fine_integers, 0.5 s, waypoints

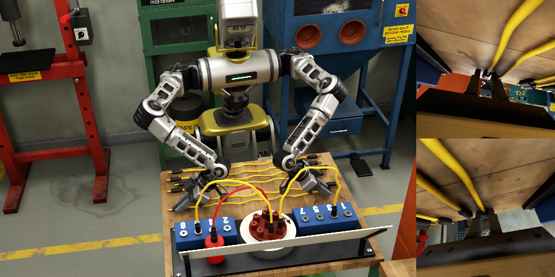R 451 -305 16, -5 -71 -70, 100 -7 0, 15. L 490 196 16, 5 70 -71, -100 7 0, 24. Base. Camera 1681 -372 1168, -80 12 -58, 19 98 -6
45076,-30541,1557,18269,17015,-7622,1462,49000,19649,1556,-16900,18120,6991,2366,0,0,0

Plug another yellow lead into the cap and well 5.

45097,-30544,1659,18423,17011,-7559,0,48997,19638,1658,-16851,18193,6896,0,16,-2,-9
